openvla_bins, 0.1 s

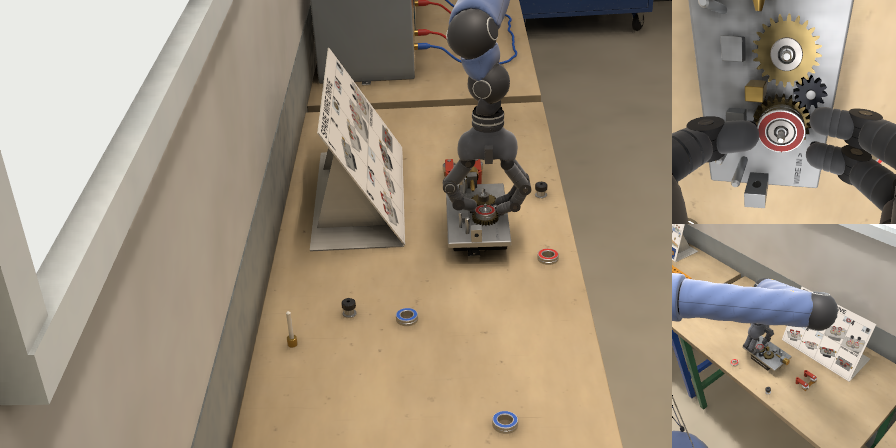R 293 -29 1999, 5 87 49, 100 -1 -9, 37, tips 0 -30 158, 15 28 160, -15 29 161. Base. Camera 1124, -8 -85 -52

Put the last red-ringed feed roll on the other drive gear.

128 125 126 128 128 128 70 128 128 128 128 128 128 128 128 128 128 128 128
